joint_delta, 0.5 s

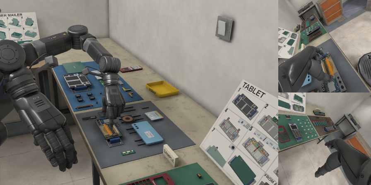R joints 112 66 -71 119 -105 110 -106, 431 -325 253, 0 0 -100, 88 -48 -1, 96, tips 15 -12 123, 21 106 124, 4 106 125, -13 107 122, -28 104 102. L joints 110 54 -109 109 113 -45 -12, 449 137 69, -15 -9 -98, -51 86 -1, 55, tips 15 1 124, 15 -95 125, 6 -44 75, -10 -41 66, -21 -39 60. Torso joints 231. Base. Camera 675 -837 647, -10 90 -42, 99 11 2

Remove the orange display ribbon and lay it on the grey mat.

R498501499502499498501500 L479491468497479542492501t500500500i500500500m500500500r499500500l500500500 T501 B500500500
